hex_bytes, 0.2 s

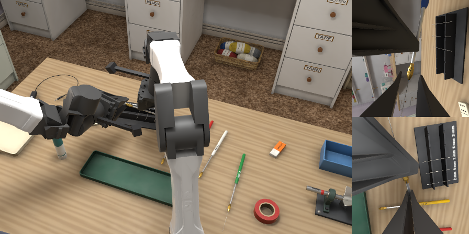R -83 713 737, -11 98 14, 16 -12 98, 3. L -129 710 746, 31 32 89, -33 92 -22, 26. Camera 1642, 2 71 70, 100 -2 0

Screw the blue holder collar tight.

801800800800800800FFF7C483083F7BEAC17ECA85
